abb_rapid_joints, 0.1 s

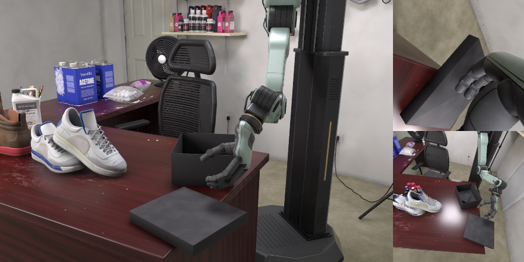R joints -58 34 77 -25 -71 -66, 577 534 102, 83 -27 -48, 0 87 -50, 75, tips 20 9 149, 27 104 150, 5 103 150, -16 105 146. Torso joints 550. Camera 903 1469 513, -28 -92 -28, -96 29 0
MoveAbsJ [-57.5,34.1,77.3,-24.8,-71.3,-66.1], vmax, fine, tool0;
g_MoveTo 75.1;
Set_thumb [19.5,9.3,148.8];
Set_index [27.0,103.6,150.2];
Set_middle [5.3,103.3,149.8];
Set_ring [-16.2,104.6,145.7];
Set_torso [549.7];

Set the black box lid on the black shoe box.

MoveAbsJ [-59.6,32.6,78.1,-27.6,-71.2,-72.5], vmax, fine, tool0;
g_MoveTo 75.3;
Set_thumb [19.6,9.3,148.7];
Set_index [27.0,104.1,150.2];
Set_ring [-16.2,104.4,145.7];
